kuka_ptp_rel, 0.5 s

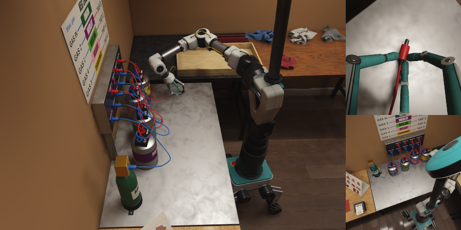R joints 106 70 -113 87 -82 106 99, 394 -451 20, -52 -6 -85, -12 99 0, 11, tips 0 -16 199, 10 7 198, -5 6 196. Torso joints 243. Base. Camera 689 916 1181, -12 -70 -70, -98 19 -2

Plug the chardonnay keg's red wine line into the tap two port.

PTP_REL {A1 10.48, A2 6.85, A3 11.32, A4 16.36, A5 -1.25, A6 3.07, A7 -16.76}
GRIP(0.0)
SET_thumb({thumb_x 0.0, thumb_y -4.6, thumb_z 1.6})
SET_index({index_x -0.3, index_y 8.1, index_z 1.6})
SET_middle({middle_x -2.0, middle_y 5.2, middle_z 1.9})
